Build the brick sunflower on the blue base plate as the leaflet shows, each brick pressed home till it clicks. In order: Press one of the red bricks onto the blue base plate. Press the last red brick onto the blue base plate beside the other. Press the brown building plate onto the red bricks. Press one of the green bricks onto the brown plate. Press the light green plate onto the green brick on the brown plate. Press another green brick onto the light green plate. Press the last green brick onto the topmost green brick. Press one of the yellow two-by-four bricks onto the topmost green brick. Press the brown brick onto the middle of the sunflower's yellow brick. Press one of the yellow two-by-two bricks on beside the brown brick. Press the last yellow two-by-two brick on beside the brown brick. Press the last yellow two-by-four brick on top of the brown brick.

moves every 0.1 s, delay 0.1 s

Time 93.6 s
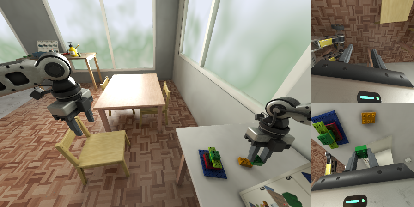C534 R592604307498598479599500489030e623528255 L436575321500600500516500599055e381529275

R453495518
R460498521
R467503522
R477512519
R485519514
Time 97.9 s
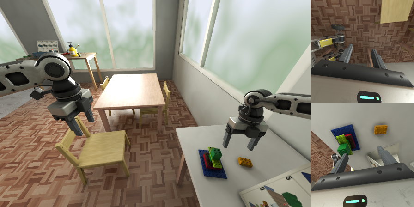C534 R591605320498598482599500489088e618530265 L436576321500600500516500599055e381529275

R554507501503499500500e509501484
R554507499503499500500
R553507495503499499500
R553508489503499499500
R551508483503499499500
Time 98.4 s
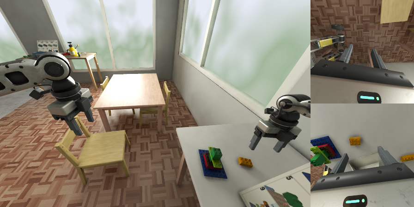C534 R620608319498599487600500491088e622532256 L436575321500600500516500599055e381529275

R548508477503499499500
R543507470503499499500
R540507465503500500500
R536507461503499500500
R533507459503499499500
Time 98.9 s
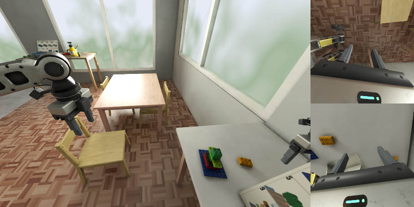C534 R643612306499600492600500492088e627534244 L436575321500600500516500599055e381529275

R531507457503499499500
R531508457503500500500
R532510457503500500500
R531512458502499500500
R527515463502499500500
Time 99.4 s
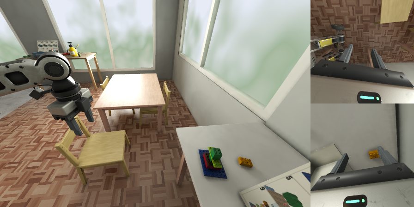C534 R662617281500600499600500493088e630536221 L436575321500600500516500599055e381529275

R522518470
R514519481
R507517491
R502511498
R500505499
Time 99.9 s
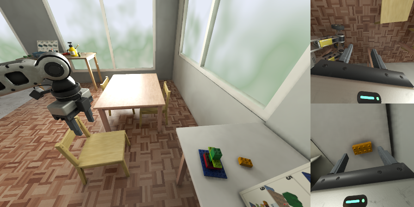C534 R670625269500600500600500494088e629537220 L436575321500600500516500599055e381529275

hold
hold
R500508500
R500514500
R500516499
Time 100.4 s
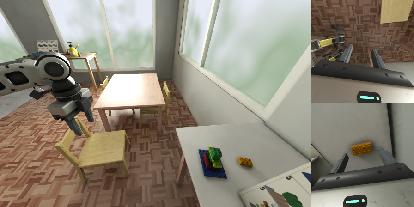C534 R670629269500600500600500494088e630538223 L436575321500600500516500599055e381529275

R500514499500501499460
R500509500500501499460
R500504500500500500460
R500502501500499500490
R500500501500500500490
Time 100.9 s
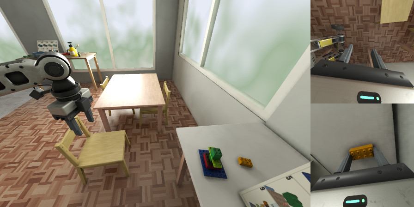C534 R670633269500600500600500493062e630538225 L436575321500600500516500599055e381529275

R499492502500500500490
R497482504
R490473514500497500500
R481471525500494501500
R476475534500489501500
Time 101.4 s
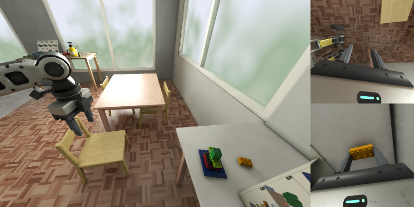C534 R667625273500600500600500497062e630537221 L436575321500600500516500599055e381529275

R473481538500485500500
R472486539500482500500
R472489539500481500500
R472490539500481500500
R471490539500482500500
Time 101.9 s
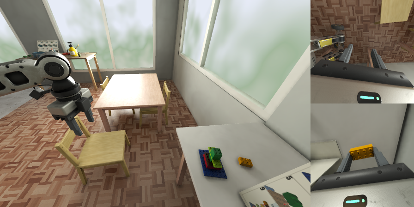C534 R653616293500600500596500527062e629536231 L436575321500600500516500599055e381529275

R470490538500482500500
R469490537500481500500e496495528
R466490533500481500500e494494526
R462489529500482501500e494496523
R459489524500482501500e494496519
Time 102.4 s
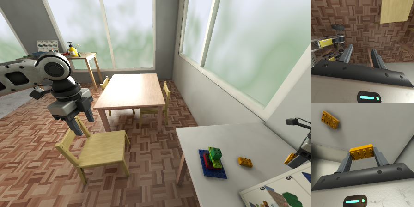C534 R637611311501600500583500555062e627535243 L436575321500600500516500599055e381529275

R457489520500481500500e494495518
R455489514500481500500
R453490509500482500500
R452490504500482501500
R452490501500481501500
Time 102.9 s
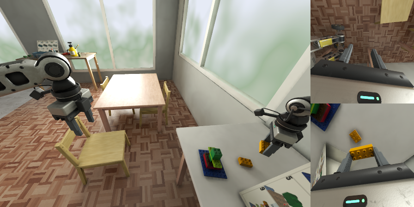C534 R614606321500600500560500580062e624533252 L436575321500600500516500599055e381529275

R452490500500481500500
R452490500500482500500e493492514
R452491500500483501500
R453493499500484501500
R456497499500487500500
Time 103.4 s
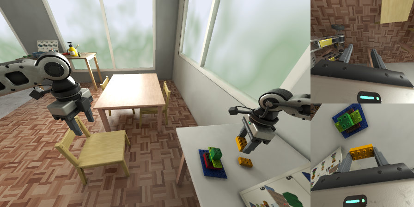C534 R585599321500600500526500597062e620529261 L436575321500600500516500599055e381529275

R461502499500490500500
R469509500500494500500
R479515500500496500500
R488516500
R494512500
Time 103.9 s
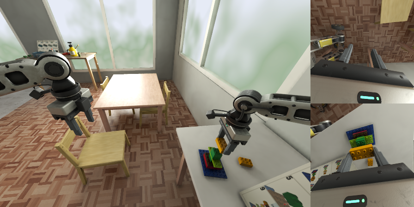C534 R568604321500600500512500599062e615531269 L436575321500600500516500599055e381529275

R498508500
R500506500
hold
R500501500
hold
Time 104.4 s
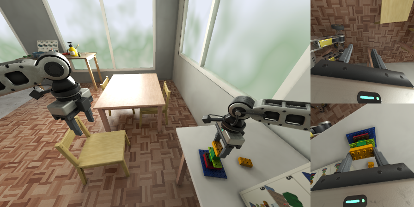C534 R567607321500600500512500599062e614532270 L436575321500600500516500599055e381529275

hold
R502502500
R503503500500501500500
R502504500
R500505500
R500509500
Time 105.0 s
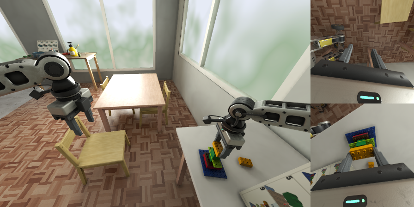C534 R568608321500600500513500599062e614533269 L436575321500600500516500599055e381529275

R500514499
R500516499
hold
R500511499
R500507499e499499501
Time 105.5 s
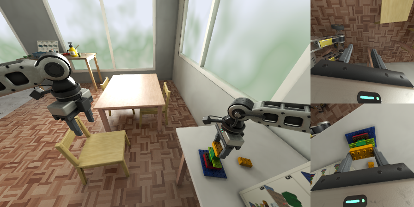C534 R568609321500600501513499599062e615533270 L436575321500600501516499599055e381530276

R500506499
hold
hold
R500502499
R500498499
hold
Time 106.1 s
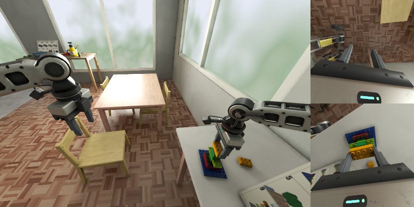C534 R568608320500600500513500599062e614532269 L436575321500600500516500599055e381529275

hold
R500502501
R500505501
R500509500
R500514499
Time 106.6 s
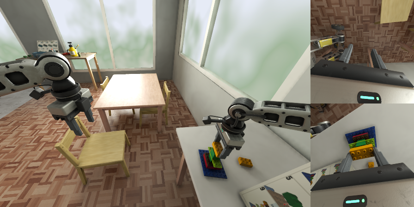C534 R568609321500600500513500599062e614532270 L436575321500600500516500599055e381529275

R500515499
hold
R500511499
R500507499
R500506499
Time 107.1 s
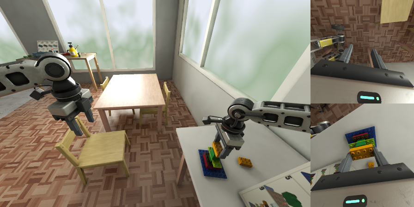C534 R568609321500600501513499599062e614532270 L436576321500600500516500599055e381530275

hold
hold
hold
R500502499
R500498499
hold
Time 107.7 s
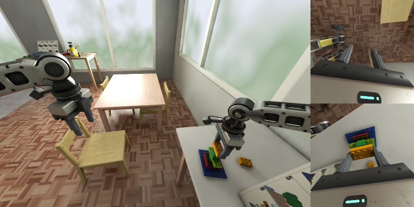C534 R568608320500600500513500599062e614532269 L436575321500600500516500599055e381529275

hold
R500502500
R500505501
R500509500
R500514500
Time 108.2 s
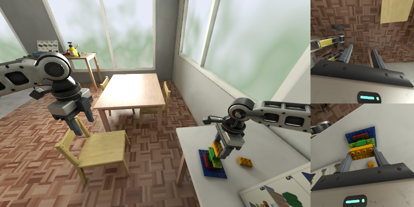C534 R568609321500600500513500599062e614532270 L436575321500600500516500599055e381529275

R500512499
hold
R500507499
R500503499
R500502499
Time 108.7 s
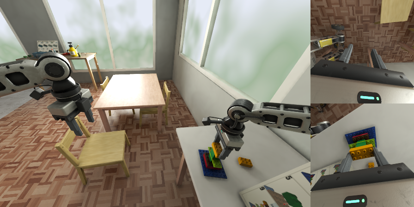C534 R568610321500600501513499599062e614533270 L436575321500600500516500599055e381529275

hold
hold
hold
R500502500499500500525
hold
R500501500
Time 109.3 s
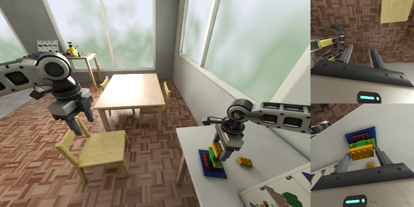C534 R568610321500600500513500599087e614533270 L436575321500600500516500599055e381529275

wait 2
R500499500
R500496499
R498487498
R493480494
R479484484
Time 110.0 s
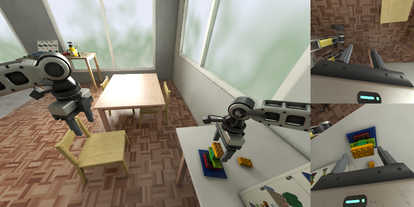C534 R567606320500600500513500599087e614532269 L436575321500600500516500599055e381529275

R466494473e496493505
R460503467
R459507466
R458511465
R459512467
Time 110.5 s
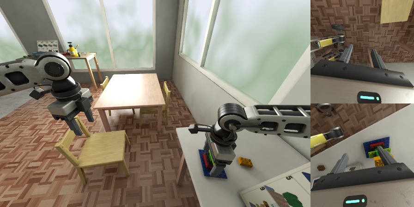C534 R546606303500600500513500599087e609531275 L436575321500600500516500599055e381529275

R463512470
R468512474
R477512481
R485510487
R492506494
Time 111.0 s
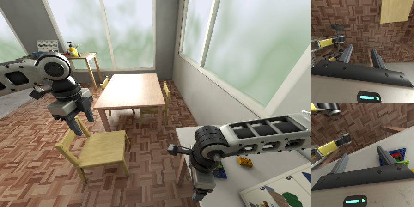C534 R531612290500600500513500599087e599536284 L436575321500600500516500599055e381529275

Re498499502
hold
R501500500
hold
hold
R500502500e500501500 L500502500e500504500
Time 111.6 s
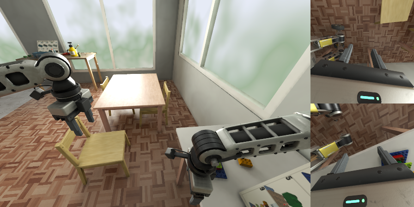C534 R530613290500600500513500599087e599536285 L436576321500600500516500599055e381529275

R500508500e500507500 L500508500e500510500
R500514500e500514500 L500514500e500515500
R500515500e500515500 L500515500e500515500
R500510500e500510500 L500510500e500510500
hold
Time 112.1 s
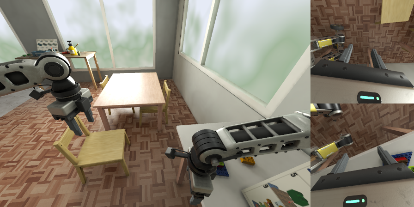C534 R530613290500600500513500599087e599535285 L436575321500600500516500599055e381529275

hold
hold
hold
hold
B500500494
B500500485
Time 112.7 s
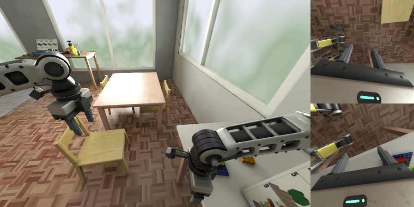C534 R530612290500600500513500599087e599535285 L436575321500600500516500599055e381529275

B500500473
L501500501 B500500462
B500500452
B500500444
R501500500 B500500436
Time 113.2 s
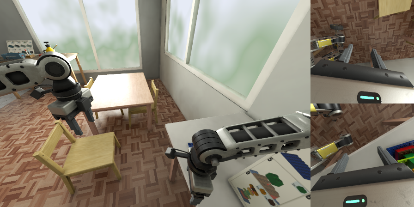C534 R530613290500600500513500599087e599535285 L436575321500600500516500599055e381529275

L501500500 B500500430
B500500425
B500500422
B500500421
B500500421
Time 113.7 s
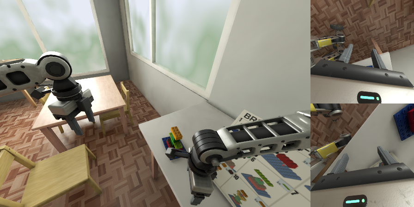C534 R530612290500600500513500599087e599535285 L436575321500600500516500599055e381529276

B500500423
B500500426
B500500432
B500500438
B500500446
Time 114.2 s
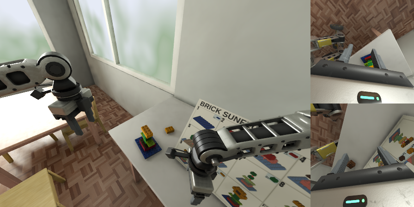C534 R530612290500600500513500599087e599535285 L436575321500600500516500599055e381529276

B500500455
L499500500 B500500466
R499500500 B500500476
L499500499 B500500487
L499500499
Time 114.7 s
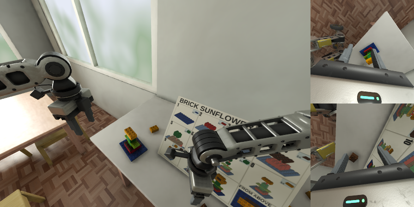C534 R530613290500600500513500599087e599535285 L436575321500600500516500599055e381529275

hold
hold
hold
R504500495500494502469
R507501489500488504500
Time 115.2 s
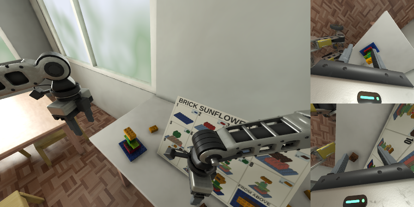C534 R531613289499600500509500600081e600535284 L436575321500600500516500599055e381529275

R508501487500485505500
R508502487500484505500
R507502488500483506500
R507502487499483506500
R508503487499483506500
